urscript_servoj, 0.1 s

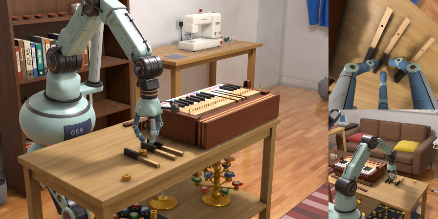R joints 6 31 88 1 50 83, 527 -56 50, 0 0 -100, 0 -100 0, 29, tips 0 -23 147, 20 11 147, -19 11 147. Torso joints 162. Base. Camera 1543 -1056 602, -66 69 -30, 73 69 -1
servoj([0.1023, 0.5485, 1.5374, 0.0245, 0.8655, 1.4506])
rq_move(202)
set_thumb([0.000, -0.023, 0.147])
set_index([0.020, 0.011, 0.147])
set_middle([-0.019, 0.011, 0.147])
set_torso([0.162])
set_base([0.000, 0.000, 0.0000])

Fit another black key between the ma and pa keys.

servoj([0.1019, 0.5528, 1.5390, 0.0244, 0.8590, 1.4509])
set_middle([-0.020, 0.011, 0.147])
